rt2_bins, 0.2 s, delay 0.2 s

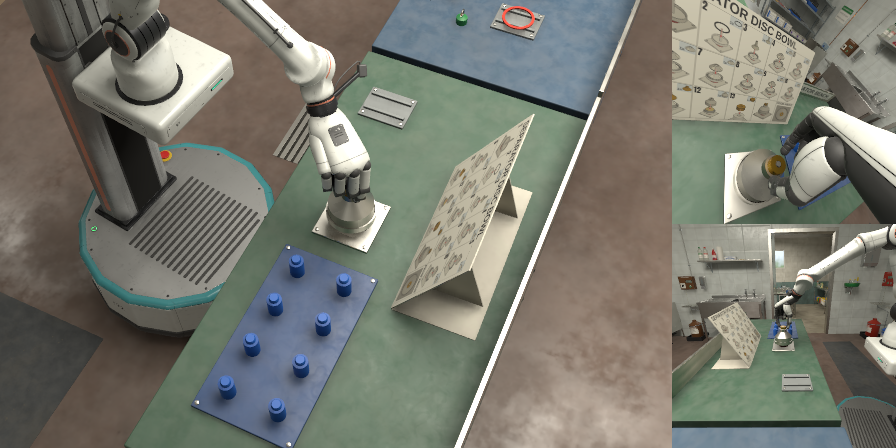R 697 -48 145, -1 -1 -100, 87 -49 -1, 26, tips 21 34 177, 22 99 178, 9 62 106, -14 57 94, -31 55 84. Base. Camera 1323 -981 1671, -32 45 -83, 83 55 -2

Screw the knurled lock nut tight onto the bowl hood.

0 128 128 128 128 128 128 207 128 128 128 128 128 128 128 128 128 128 128 128 128 128 128 128 128 128
